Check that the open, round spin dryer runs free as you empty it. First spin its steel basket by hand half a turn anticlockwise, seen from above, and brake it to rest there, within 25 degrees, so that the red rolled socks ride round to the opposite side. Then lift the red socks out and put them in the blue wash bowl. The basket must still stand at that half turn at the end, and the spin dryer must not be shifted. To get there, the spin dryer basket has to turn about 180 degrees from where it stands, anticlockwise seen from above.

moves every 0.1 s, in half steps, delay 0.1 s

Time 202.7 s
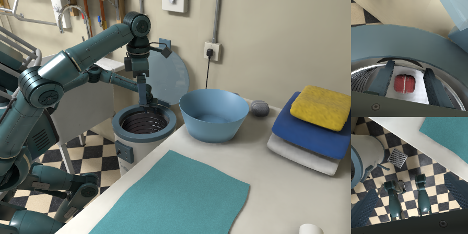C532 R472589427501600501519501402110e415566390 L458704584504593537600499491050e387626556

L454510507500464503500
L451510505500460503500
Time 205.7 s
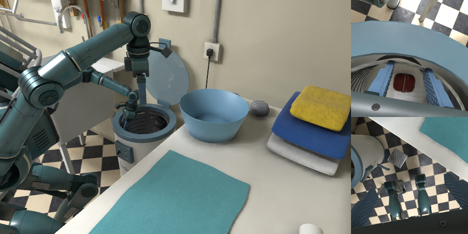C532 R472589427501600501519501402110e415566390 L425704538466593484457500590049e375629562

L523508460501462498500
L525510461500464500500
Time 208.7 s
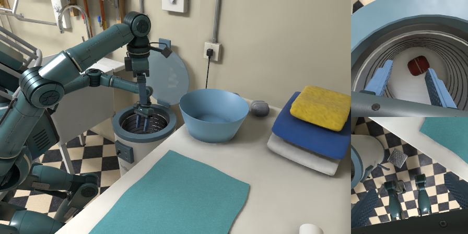C532 R472589427500600501519501402110e415567390 L452699532484593467430513570064e388632555

L503500524499536494536
L503502524499538492500
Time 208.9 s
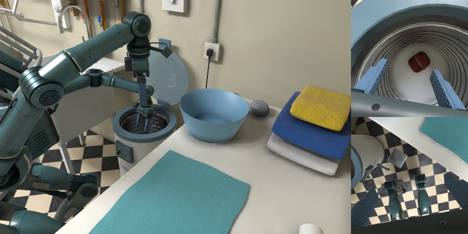C532 R472589427500600501519501402110e415567390 L453699535482593469441515579082e390632554

L503502524499538492500
L502502526499536494500
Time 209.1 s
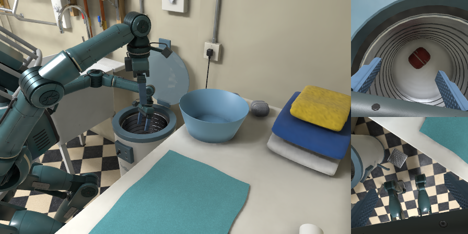C532 R472589427500600501519501402110e415567390 L453699538481594471453517587100e390633554

L503500524499536494500
L504500522500536493500
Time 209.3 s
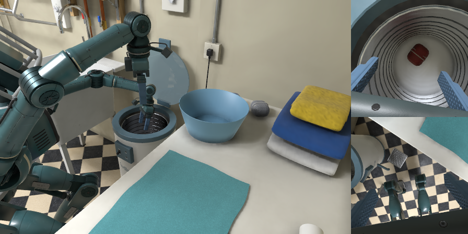C532 R472589427500600501519501402110e415567390 L453699541479594473466519592100e392633553

L504502522499536492500
L503504524497536493500
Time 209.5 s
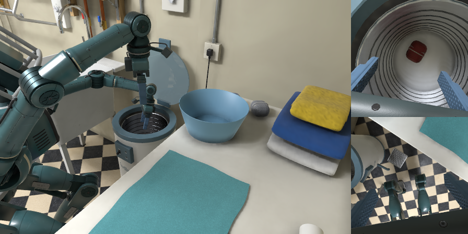C532 R472589427501600501519501402110e415567390 L454699543479595476480520596100e392633552

L502514521499538494500
L500532514500536493500
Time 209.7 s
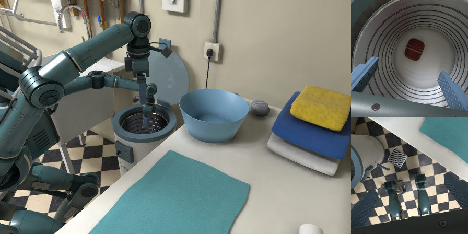C532 R472589427501600501519501402110e415567390 L454701546478595478495521598100e393634551

L496564502497534493500e503520492
L490592493499530494500e507532490
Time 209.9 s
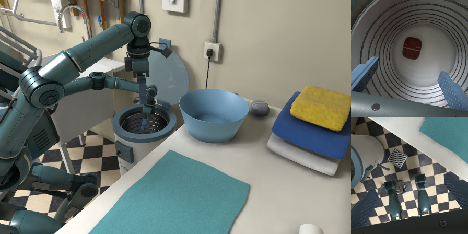C532 R472589427500600501519501402110e415566389 L453707546478596481508522597100e394636551

L490604486499528494500e508542486
L490606486499528494500
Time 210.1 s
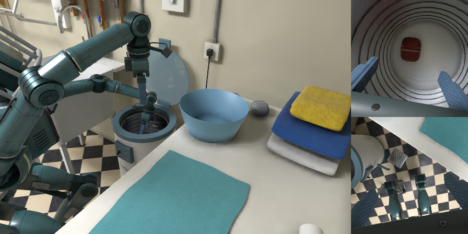C532 R472589427501600501519501402110e415566389 L452719545478596483519522596100e395641549

L490600486499526494500
L490592486499524494500
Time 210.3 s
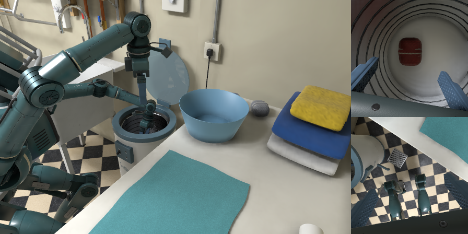C532 R472589427501600501519501402110e415566390 L451731543478596485530522593100e396647546

L494568491499518494500
L496544495500510497500
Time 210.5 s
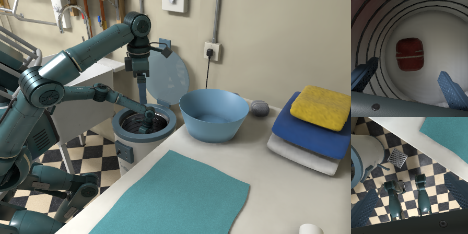C532 R472589427500600501519501402110e415566390 L450739542478597486537521590100e396651544

L500520497501504498500
L500506500
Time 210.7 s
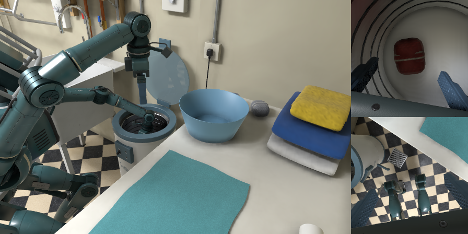C532 R472589427500600501519501402110e415566390 L450741542479597487539521590100e397653543

hold
L498500499500500500500
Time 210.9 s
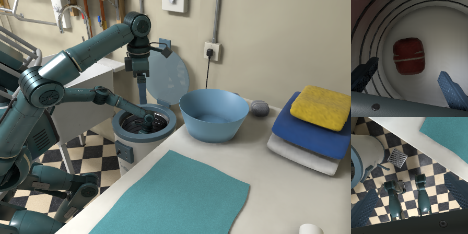C532 R472589427501600501519501402110e415566390 L450741542479597487539521590100e396653543

hold
hold
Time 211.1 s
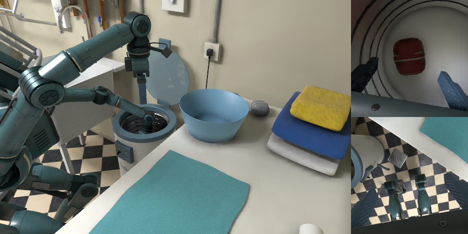C532 R472589427500600501519501402110e415566390 L450741541479597487539521590100e396653543

L498514499
L496530495497500500500
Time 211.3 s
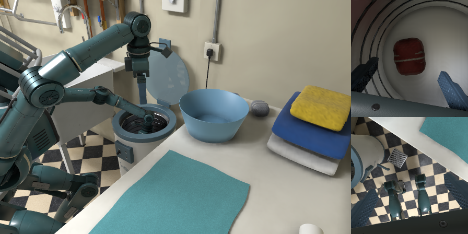C532 R472589427501600501519501402110e415566390 L450742542479597487539521590100e396653543

L491548491
L488560489
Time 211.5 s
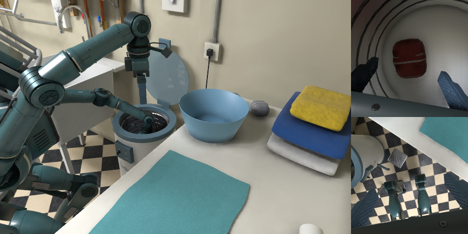C532 R472589427500600501519501402110e415566390 L449748541478597486539522590100e397657541

L488564489500498500500
L490558490500498500488
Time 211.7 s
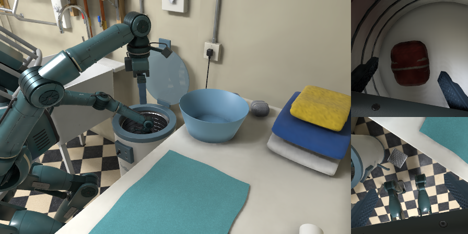C532 R472589427501600501519501402110e415566390 L448755539478597485538522590100e398661537

L491542491
L493526495
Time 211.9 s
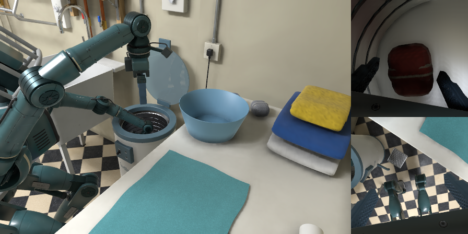C532 R472589427500600501519501402110e415566390 L447760539478597485538522590088e398664534

L497512498
hold
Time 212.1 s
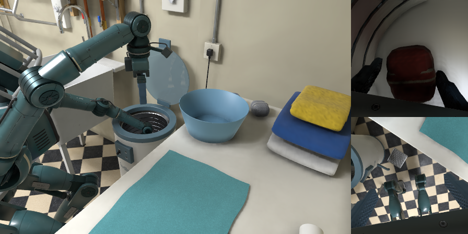C532 R472589427500600501519501402110e415566390 L446761538479597485538522590088e398665533

hold
hold
hold
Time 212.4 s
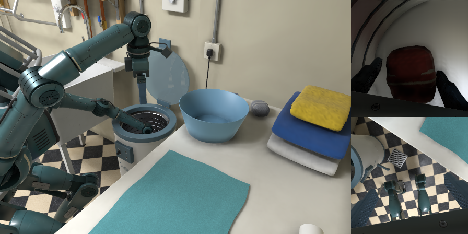C532 R472589427500600501519501402110e415566390 L446761538479597486538522590088e398665533

hold
L500500500500500500460
L500500500500500500460
L500500500500500500460
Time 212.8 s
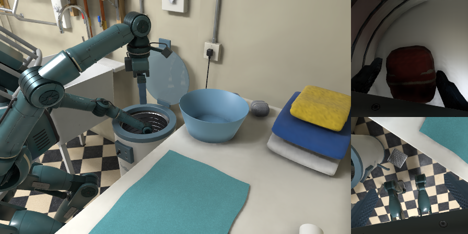C532 R472589427500600501519501402110e415566390 L446761538479597486538522590081e398665533

L500500500500500500490
L500500500500500500490
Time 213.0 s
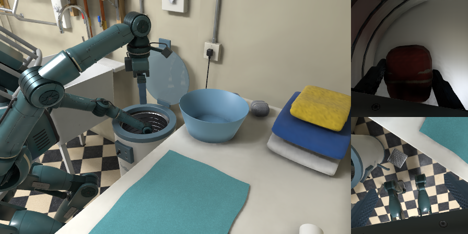C532 R472589427500600501519501402110e415566390 L446761538479597486538522590063e398665533

L500500500500500500490
L500500500500500500490
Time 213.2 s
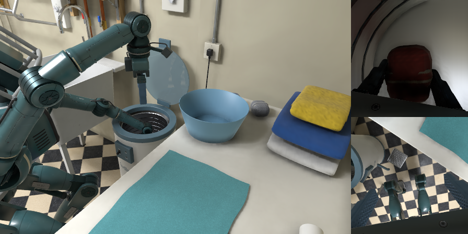C532 R472589427500600501519501402110e415566390 L446761538479597486538522590058e398665533

L500500500500500500490
L500500500500500500490
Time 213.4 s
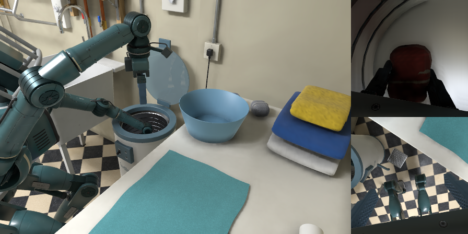C532 R472589427500600501519501402110e415566390 L446761538479597485538522590049e398665533

L500502500500500500490
hold
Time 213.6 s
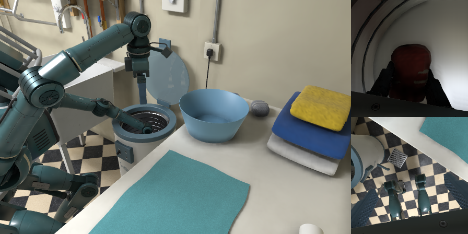C532 R472589427500600501519501402110e415566390 L446761538479597486538522590041e398665533

L500500500500500500496
hold
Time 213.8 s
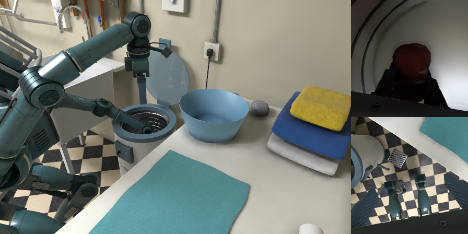C532 R472589427500600501519501402110e415566390 L446761538479597485538522590036e398665533

hold
L503490502498504499500
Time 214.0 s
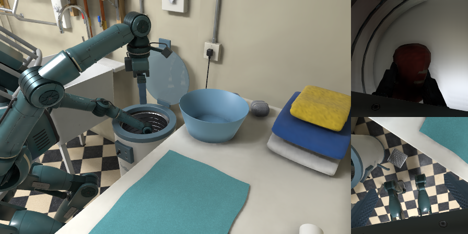C532 R472589427500600501519501402110e415566390 L446761538479597486538522590036e398665533

L507472505497512498500e501476520
L513444509495520497500e500458534
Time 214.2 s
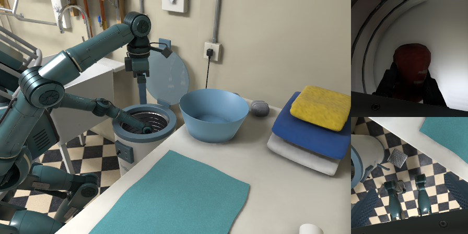C532 R472589427500600501519501402110e415566390 L447760539479597485540522589036e398663535

L518418513493530495500
L520402517492534497500
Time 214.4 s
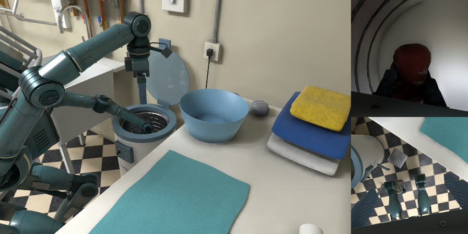C532 R472589427500600501519501402110e415567390 L448752540479597485549523584035e397657540

L519398518492534497500
L515398518491534496500
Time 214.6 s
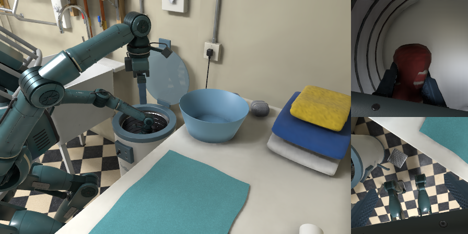C532 R472589427500600501519501402110e415567390 L451741541479597485560525576035e397651544

L512398518492534494500e493444531
L513398516493534495500
